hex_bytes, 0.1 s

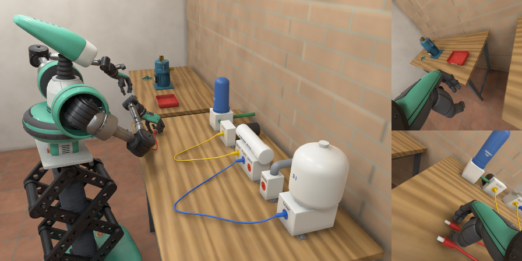R -228 778 1542, 3 99 11, 98 -5 18, 26, tips 15 27 124, 23 68 126, 6 67 125, -10 40 66, -21 39 60. L -417 642 1790, 13 99 -6, -42 0 -91, 30, tips 15 -24 124, 24 -69 125, 6 -69 125, -10 -40 66, -21 -39 60. Base. Camera 793, 0 45 89, 100 1 0

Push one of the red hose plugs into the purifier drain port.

8027FD80680380380DD177FF8287FD8007D88008007DF800800800800800800800800800800800800800AEB800800800800800800800800800800800800800800800800800800
